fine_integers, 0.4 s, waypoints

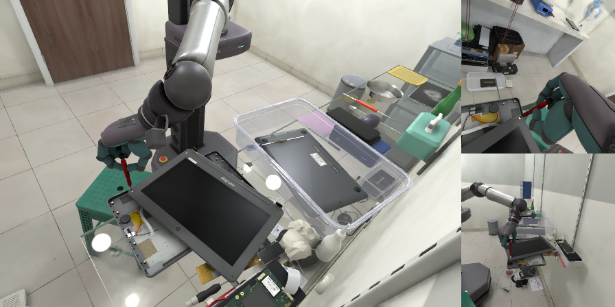R 504 -564 92, -1 -8 -100, -68 -73 7, 1, tips 18 34 106, 19 55 108, 7 45 63, -11 44 56, -22 42 51. Camera 878 -664 503, -48 53 -70, 65 75 12
50354,-56381,9198,28469,-11248,332,71,1800,3437,10650,1888,5483,10801,670,4532,6296,-1059,4357,5595,-2212,4217,5132

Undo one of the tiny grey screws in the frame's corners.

50346,-56325,9397,28470,-11248,333,0,1827,3975,10403,1977,4982,10542,670,4537,6292,-1078,4372,5562,-2167,4216,5136
